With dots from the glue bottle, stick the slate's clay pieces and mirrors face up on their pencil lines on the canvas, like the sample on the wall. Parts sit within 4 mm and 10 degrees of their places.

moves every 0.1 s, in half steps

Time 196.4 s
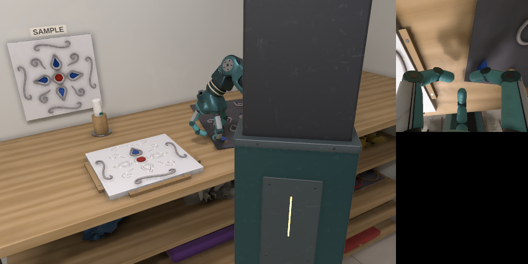C523 R510618523499600500598501480033t500475636i521512636m478513637e560584467

R568506537501520498500
R543510524501512498500
R523512514501508498500
R509508505
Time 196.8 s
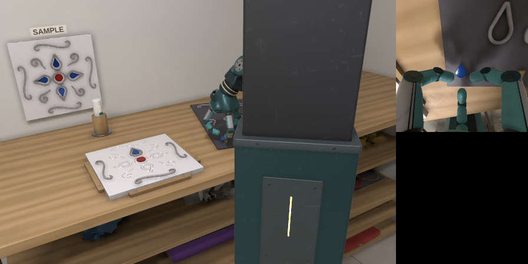C523 R518620527500600500596500472033t500475636i521512636m478513637e560583465

hold
R500502500
hold
hold
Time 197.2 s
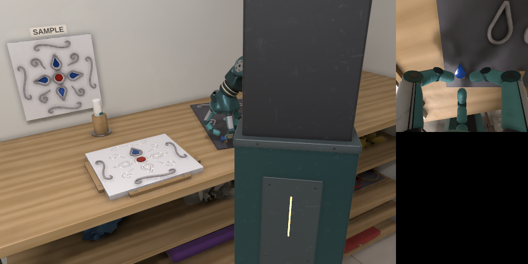C523 R518621527500600500596500472033t500475636i521512636m478513637e560583465

R494504504
R491510508
R494514506
R499516504
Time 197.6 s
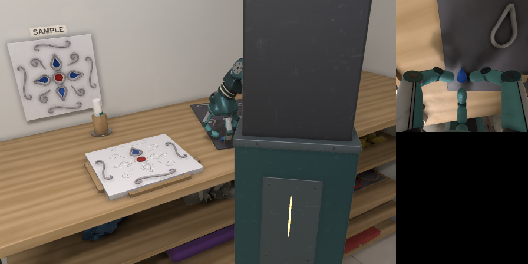C523 R517623529500600500596500472033t500475636i521512636m478513637e560583465

R500512500
R500508500
hold
R500502500
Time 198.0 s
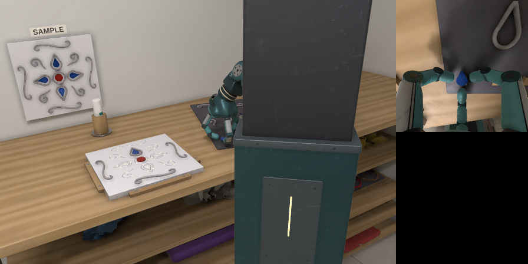C523 R517625529500600500596500472033t500475636i521512636m478513637e560583465

hold
hold
Rt500504500i498499500m503498500
Rt500506500i496498500m505497500
hold
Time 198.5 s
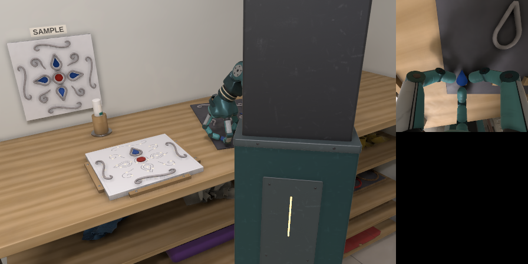C523 R517625529500600500596500472026t500480636i519511636m481511637e560583465

Rt500504500i496498500m505497499
Rt500503500i496498500m505497499
Rt500503500i496498500m505497500
Rt500504500i496498500m504498500
